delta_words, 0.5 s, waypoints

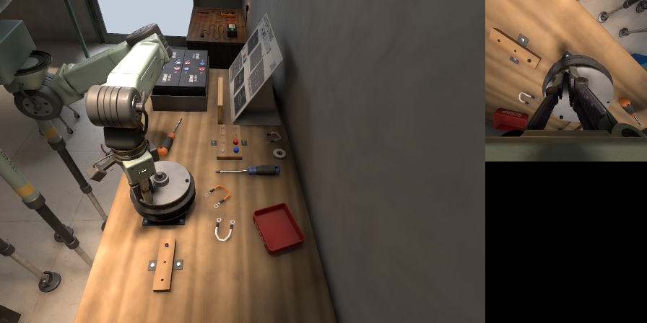R -194 518 367, 0 100 0, -63 0 78, 8. Camera 636, 5 73 68, 100 -7 0

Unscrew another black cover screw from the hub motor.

R left 6 away 2 ccw 69 close 8
